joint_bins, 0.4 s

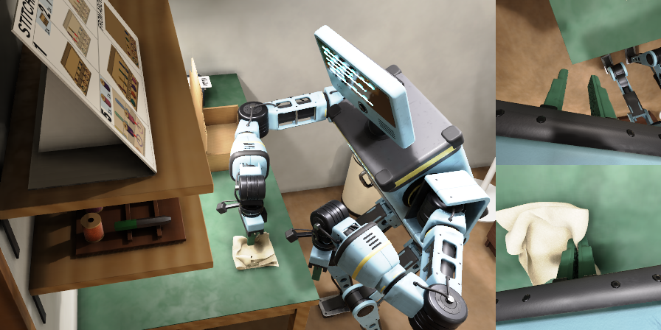R joints 117 11 -86 86 85 -87 79, 518 24 14, 0 9 -100, -7 -99 -9, 3. L joints 130 58 -83 127 101 -98 33, 411 245 113, 0 0 -100, -60 -80 0, 30. Torso joints 312. Base. Camera 904 947 1255, -27 -68 -68, -94 32 5

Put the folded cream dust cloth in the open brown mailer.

134 134 134 135 134 120 129 12 128 128 128 128 128 128 128 69 128 128 128 128
